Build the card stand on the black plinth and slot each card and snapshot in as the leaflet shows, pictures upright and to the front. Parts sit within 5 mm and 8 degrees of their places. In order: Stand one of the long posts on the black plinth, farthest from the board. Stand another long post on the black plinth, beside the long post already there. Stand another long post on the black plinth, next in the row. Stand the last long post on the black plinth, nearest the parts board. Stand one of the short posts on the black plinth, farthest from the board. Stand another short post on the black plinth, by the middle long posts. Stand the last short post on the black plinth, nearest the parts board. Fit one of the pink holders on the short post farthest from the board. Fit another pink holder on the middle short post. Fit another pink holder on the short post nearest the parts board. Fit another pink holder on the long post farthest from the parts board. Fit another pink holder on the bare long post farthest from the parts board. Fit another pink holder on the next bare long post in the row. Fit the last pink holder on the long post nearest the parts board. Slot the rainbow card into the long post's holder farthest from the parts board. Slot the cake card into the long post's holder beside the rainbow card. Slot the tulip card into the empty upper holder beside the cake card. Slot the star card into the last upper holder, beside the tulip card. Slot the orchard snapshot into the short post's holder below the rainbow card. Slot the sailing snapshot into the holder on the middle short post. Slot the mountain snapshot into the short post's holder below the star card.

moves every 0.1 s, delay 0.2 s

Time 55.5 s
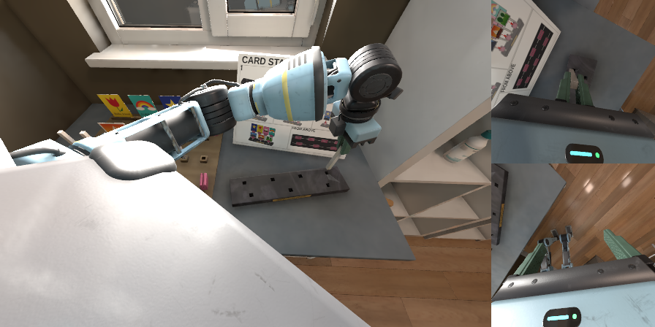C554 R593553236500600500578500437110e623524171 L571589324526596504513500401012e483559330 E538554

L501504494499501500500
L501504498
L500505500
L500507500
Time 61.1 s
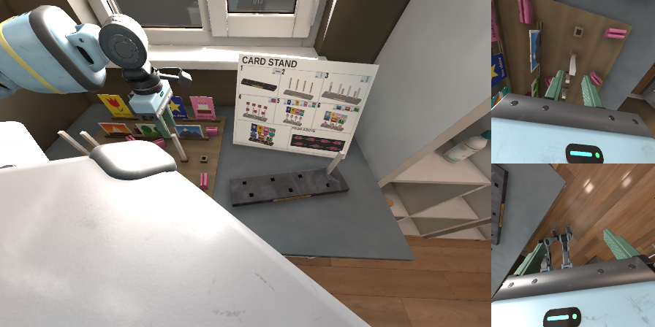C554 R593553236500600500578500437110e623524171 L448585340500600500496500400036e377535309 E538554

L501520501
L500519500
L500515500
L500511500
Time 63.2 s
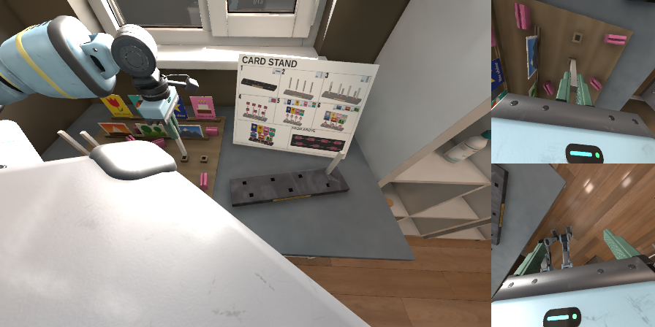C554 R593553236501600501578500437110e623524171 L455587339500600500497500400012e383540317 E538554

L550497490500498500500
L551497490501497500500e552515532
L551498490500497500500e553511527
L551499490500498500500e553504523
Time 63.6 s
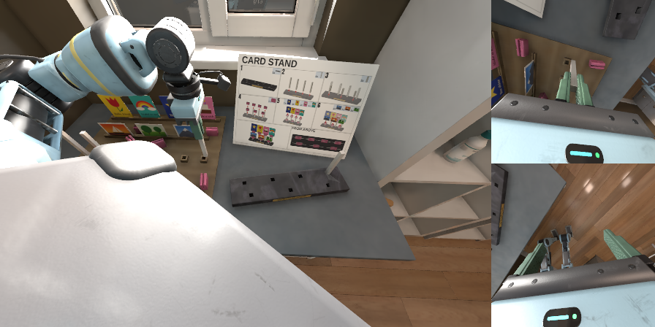C554 R593553236501600500578500437110e623524171 L473585334500600500500500400012e398547329 E538554

L551500490500498500500e552497519
L551500489500498499500e552491514
L551500489500497499500e551490510
L551501490e550487507
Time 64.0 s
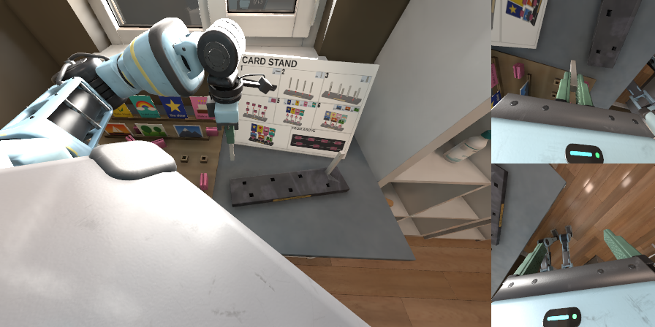C554 R593553236500600500578500437110e623524171 L499584329500600500504500400012e427548341 E538554

L551501490500498500500e550490504
L551500490501497499500e550495500
L550502490501497499500
L550503490500498500500
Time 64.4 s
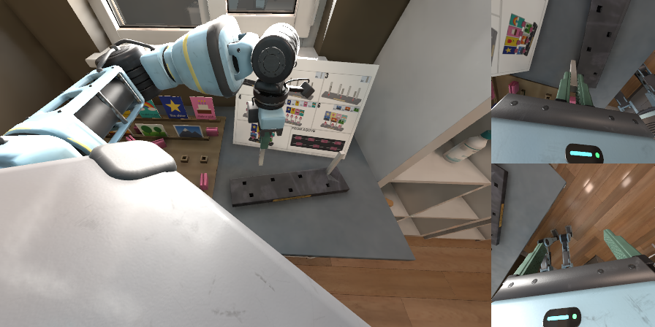C554 R593553236501600500578500437110e623524171 L518585325499600499508499400012e444544342 E538554

L546505490500498500500
L540506492500498499500
L528508495
L516509497500499499500
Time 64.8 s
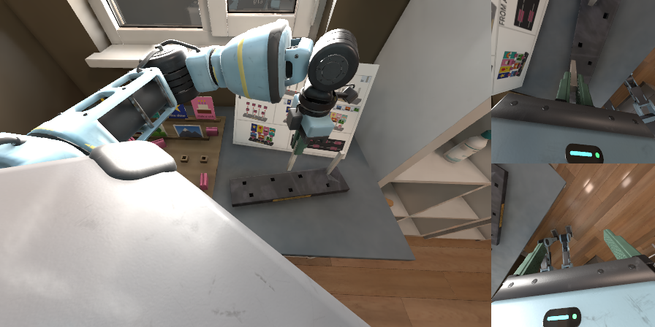C554 R593553236501600500578500437110e623524171 L542586319499600500512500401012e470544338 E538554

L507506499
L502503500
hold
L500500500
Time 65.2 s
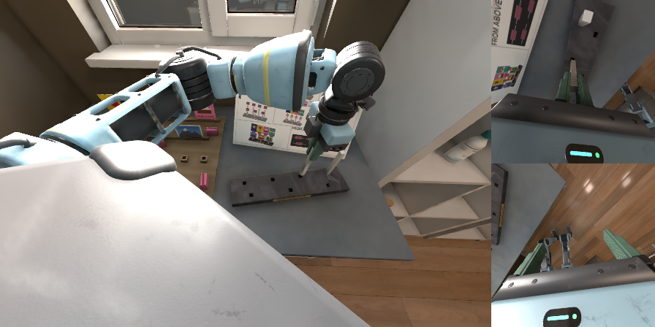C554 R593553236501600500578500437110e623524171 L548589318500600500513500401012e474546337 E538554

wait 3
L500504500
L499507501
L499508501
L500508501
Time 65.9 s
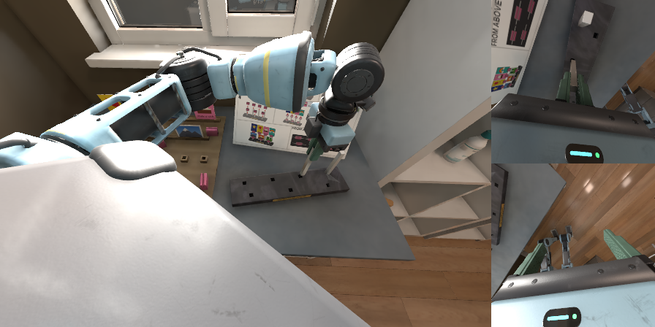C554 R593553236500600500578500437110e623524171 L548590318500600500513500401012e474546337 E538554

L500508500
L500507500
L500507500e500501500
L500509500e500501500
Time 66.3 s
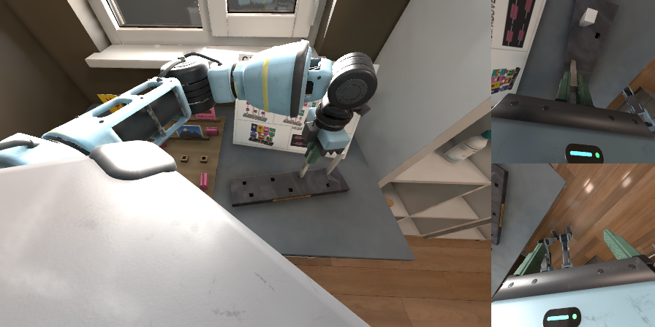C554 R593553236500600500578500437110e623524171 L548594318500600500513500401012e473548337 E538554

L500509500
L500508500
L500505500
hold
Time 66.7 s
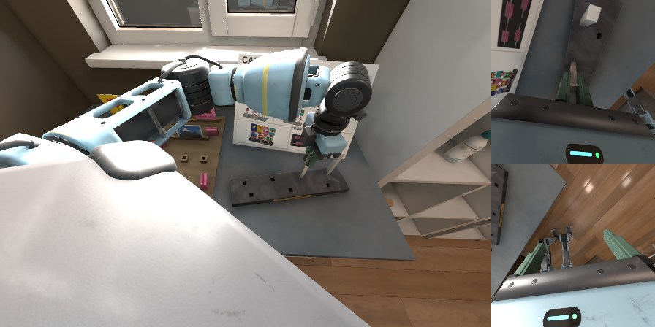C554 R593553236500600500578500437110e623524171 L548597319500600500513500401012e473549337 E538554

hold
L500501500500500500517
hold
hold
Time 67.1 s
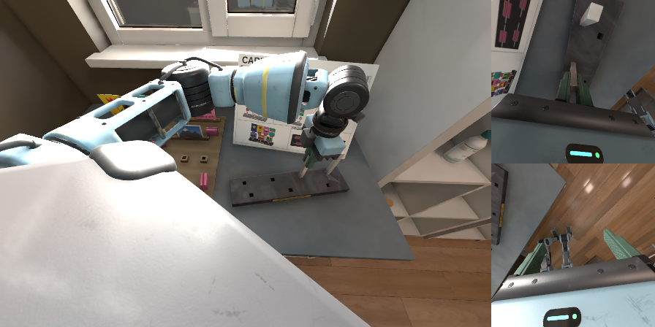C554 R593553236500600500578500437110e623524171 L548598319500600500513500401013e473550337 E538554

hold
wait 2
L500492500
L500483500
L500476499
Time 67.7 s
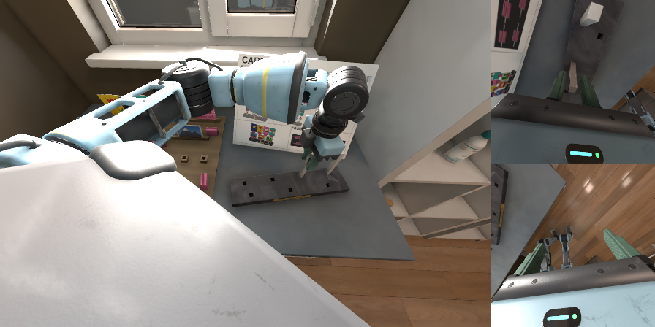C554 R593553236500600500578500437110e623524171 L548598319500600500513500401029e473550337 E538554

L498474500
L489477501
L478483503500501500500
L465488505
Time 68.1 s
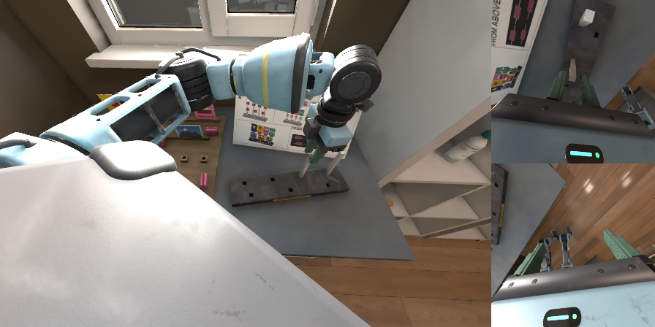C554 R593553236500600500578500437110e623524171 L548589319500600500513500401029e473545337 E538554

L455492506500501500500e456496511
L449495506500502500500e451496509
L447496507
L446497507499502501500
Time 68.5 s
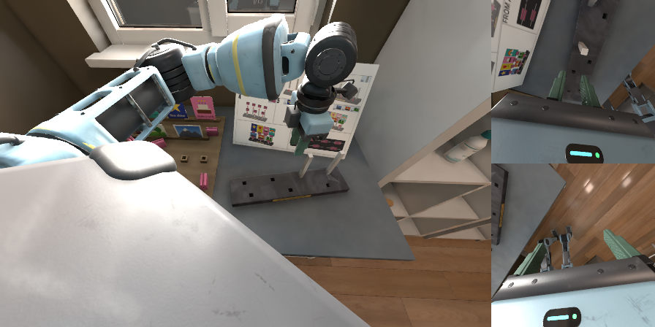C554 R593553236500600500578500437110e623524171 L531583321501600500512500401029e454543342 E538554

L446498507
L447498507500502501500
L447499507
L446499507499501500500
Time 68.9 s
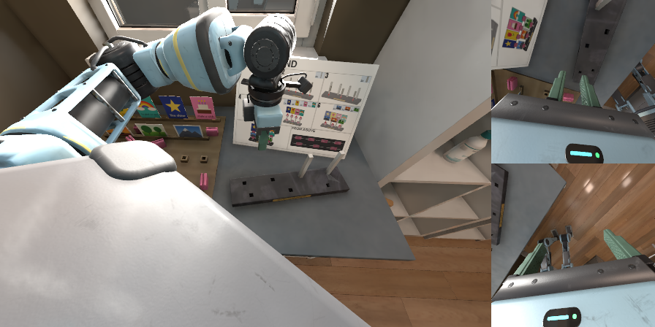C554 R593553236500600501578500437110e623524171 L507581324501600500509500400029e431543341 E538554

L446499507499502500503
L447499506
L447499506500501501500
L447500507500502501500
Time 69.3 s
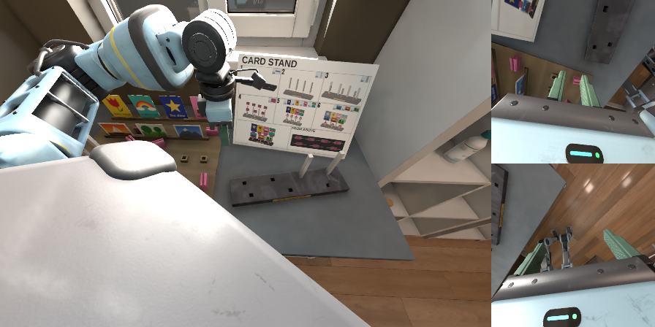C554 R593553236500600501578500437110e623524171 L487581327501600500507500400031e411543336 E538554

L447500507
L447500507500501500500
L447499507500502500503
L447499507e463494453
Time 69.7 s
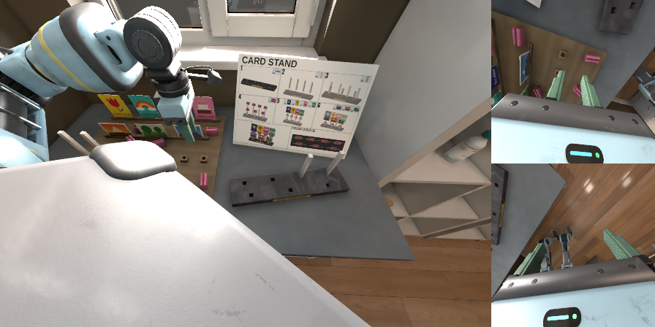C554 R593553236500600501578500437110e623524171 L464581331501600500504500400032e388540321 E538554

L447500507500501501500
L447501507500502500500
L447501506
L447500506500501500500
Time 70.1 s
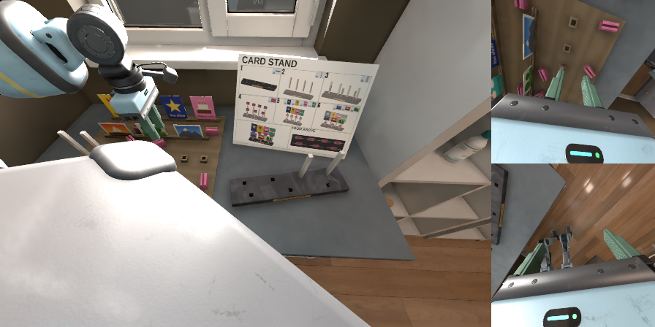C554 R593553236500600501578500437110e623524171 L440580334501600500502500400035e371537301 E538554

L447501507500502501500e488500464
L447501507e491502468
L447502507500501500500e494499472
L447502507500502500500e495500475
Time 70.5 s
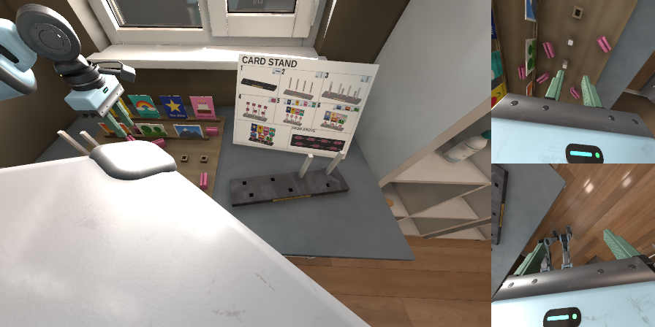C554 R593553236500600501578500437110e623524171 L417580338501600500499500400035e363535282 E538554

L448503507e497500481
L451504507500501501500e498500486
L457505506500501501500e499499491
L470507504e499501493
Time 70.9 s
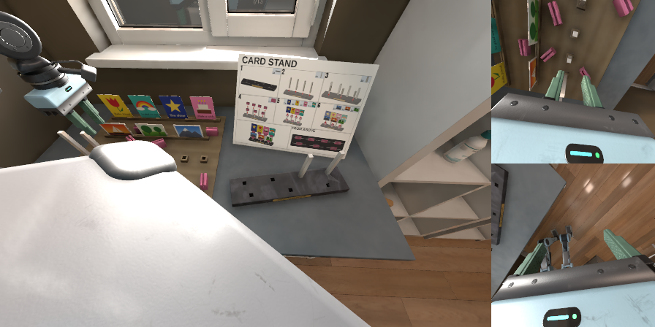C554 R593553236500600501578500437110e623524171 L391581341501600500497500400035e361535270 E538554

L482508502501501500500
L492505501
L497502501
hold
